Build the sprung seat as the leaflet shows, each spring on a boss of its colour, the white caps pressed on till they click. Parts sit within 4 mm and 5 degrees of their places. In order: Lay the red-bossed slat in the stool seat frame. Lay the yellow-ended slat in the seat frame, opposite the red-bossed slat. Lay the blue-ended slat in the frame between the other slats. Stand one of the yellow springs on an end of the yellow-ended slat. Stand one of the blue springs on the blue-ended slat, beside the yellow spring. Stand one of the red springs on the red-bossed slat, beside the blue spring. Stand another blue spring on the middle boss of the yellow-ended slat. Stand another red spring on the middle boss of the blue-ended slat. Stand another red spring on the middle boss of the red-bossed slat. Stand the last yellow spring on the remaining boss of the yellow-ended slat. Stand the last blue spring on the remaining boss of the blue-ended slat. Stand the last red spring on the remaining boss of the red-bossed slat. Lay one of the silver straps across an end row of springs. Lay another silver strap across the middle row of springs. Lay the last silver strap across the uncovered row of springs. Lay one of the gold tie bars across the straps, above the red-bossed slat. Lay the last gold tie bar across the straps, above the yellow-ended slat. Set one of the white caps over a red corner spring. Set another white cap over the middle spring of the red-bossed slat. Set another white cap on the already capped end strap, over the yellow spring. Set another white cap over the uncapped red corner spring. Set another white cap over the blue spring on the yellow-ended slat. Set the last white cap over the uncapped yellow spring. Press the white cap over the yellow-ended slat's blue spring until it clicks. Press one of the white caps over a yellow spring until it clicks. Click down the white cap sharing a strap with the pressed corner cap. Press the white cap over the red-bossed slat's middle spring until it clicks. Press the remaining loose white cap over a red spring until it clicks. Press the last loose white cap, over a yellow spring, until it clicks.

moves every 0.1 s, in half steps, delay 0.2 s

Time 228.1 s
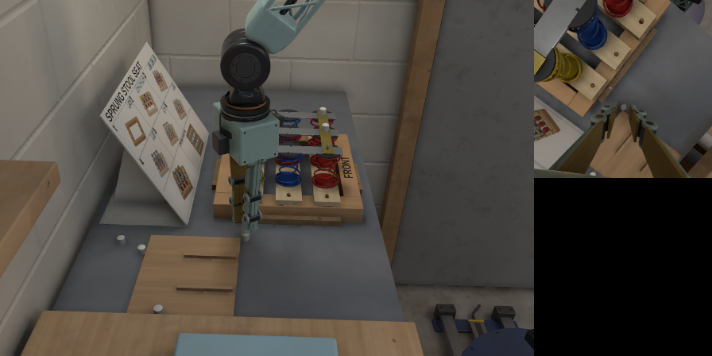C533 R493666468500600500550500414030e571494473

R502526499
R502516499
R500510500
hold
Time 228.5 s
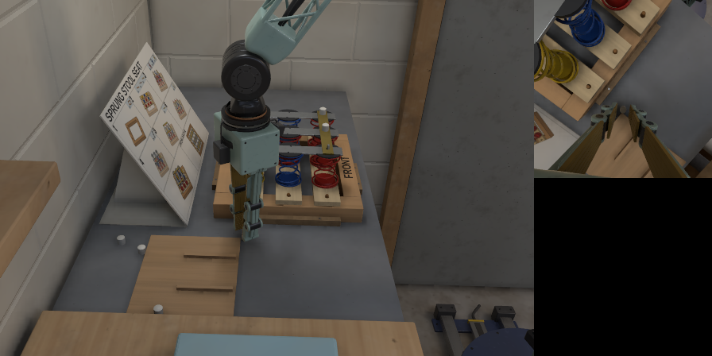C533 R493672468500600500550500414030e569497472

R500500500500500500470
hold
hold
hold
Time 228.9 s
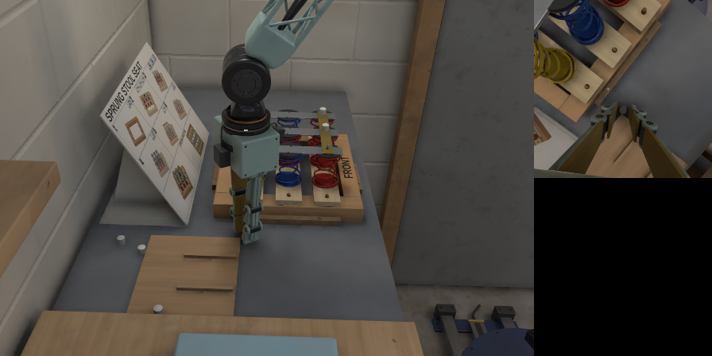C533 R493673468500600500550500414028e569497472

hold
hold
hold
hold
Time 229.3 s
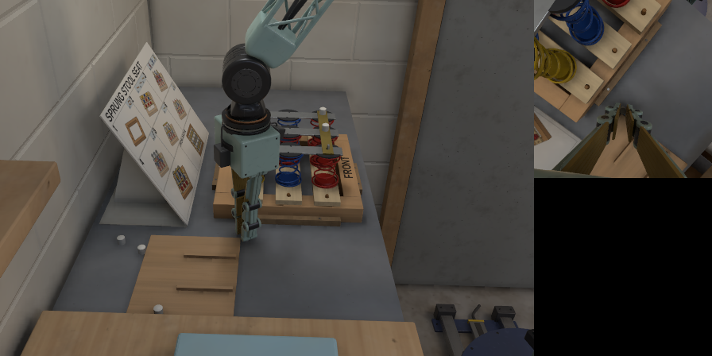C533 R493672468500600500550500414014e569497472

R500486500
R500468500
R500444500
R500426504
R499408515
R499400530
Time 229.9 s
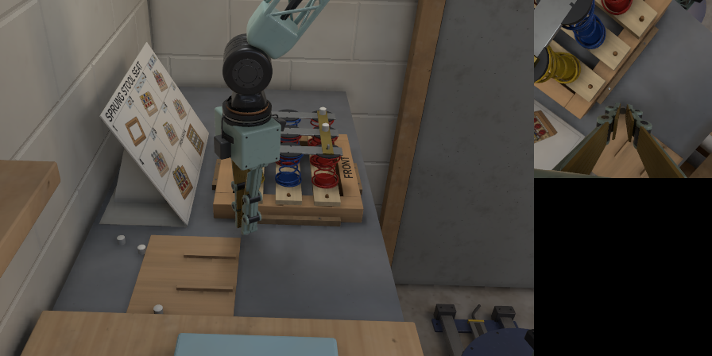C533 R493665468499600500550500414014e574491473

R501406553
R502418572
R502432589
R501444598
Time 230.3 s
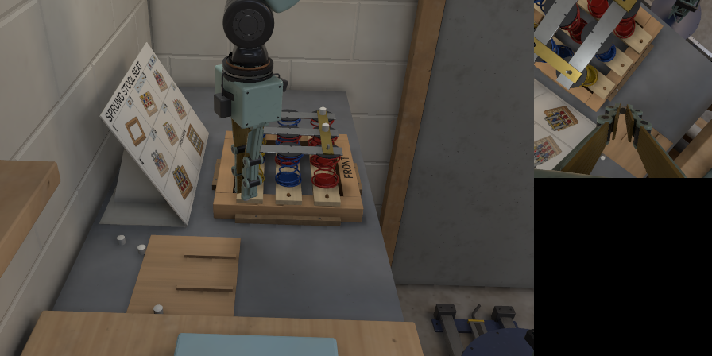C533 R494645476499600500550500414014e583480479

R499454605
R502460608
R500468609
R501470611
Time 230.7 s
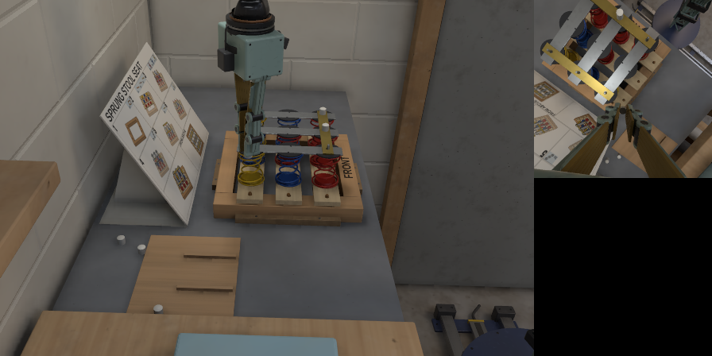C533 R494633496500600499550499414014e587476491

R501474611
R501476611
R501476611
R500480609
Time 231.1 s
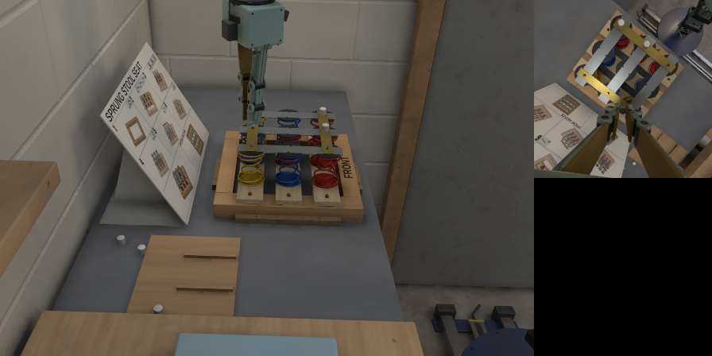C533 R494627519500600499550499414014e590476503

R501484600
R501492587
R501518564
R501542542
